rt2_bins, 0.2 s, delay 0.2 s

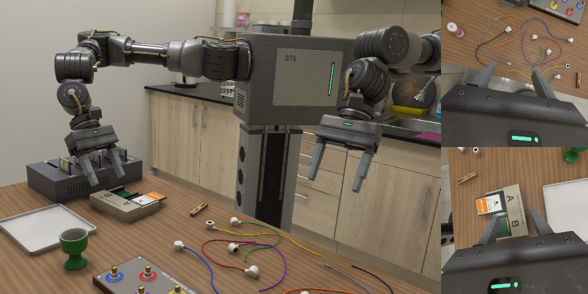R 296 -579 83, 45 36 -82, 62 -78 0, 65. L 577 -150 165, 32 -39 -86, -78 -62 0, 77. Camera 1181 -541 414, -93 25 -28, 24 97 5

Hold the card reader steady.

0 132 131 119 128 128 128 105 128 128 128 128 128 128 77
